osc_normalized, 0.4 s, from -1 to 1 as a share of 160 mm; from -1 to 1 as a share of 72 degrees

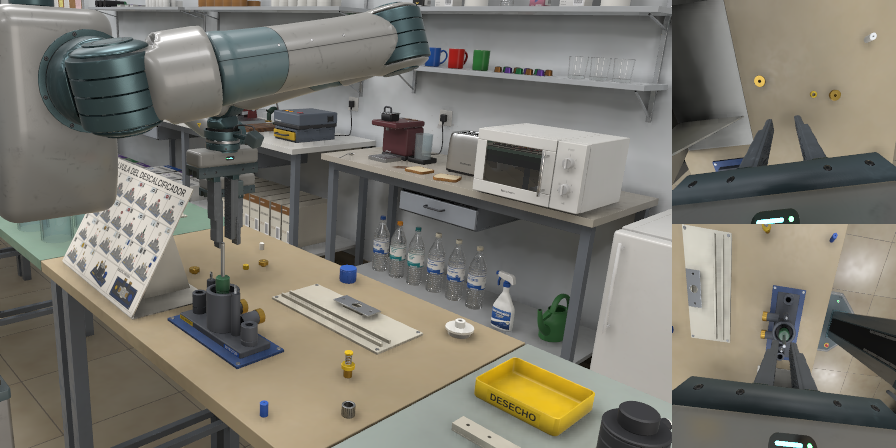R 361 -33 217, 0 0 -100, -100 0 0, 20. L 537 221 101, 0 0 -100, 100 1 0, 39. Base. Camera -276 -1027 590, 66 70 -28, 74 -67 5

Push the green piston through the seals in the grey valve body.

[-0.001, 0.000, 0.003, 0.000, 0.000, 0.000, 1.00, 0.000, 0.000, 0.000, 0.000, 0.000, 0.000, 0.38, 0.000, 0.000, 0.000]
